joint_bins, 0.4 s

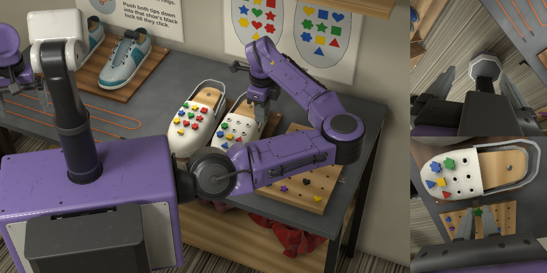R joints 145 88 36 112 55 110 -68, 430 -437 124, 2 -3 -100, 83 -56 3, 19. L joints 151 38 44 112 -22 -91 76, 439 175 246, 0 0 -100, 0 -100 0, 94. Torso joints 700. Base. Camera -782 -146 1263, 71 -8 -70, -15 -99 -4

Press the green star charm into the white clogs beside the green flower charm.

108 100 133 139 152 95 172 0 128 127 128 128 128 128 128 255 128 128 128 128
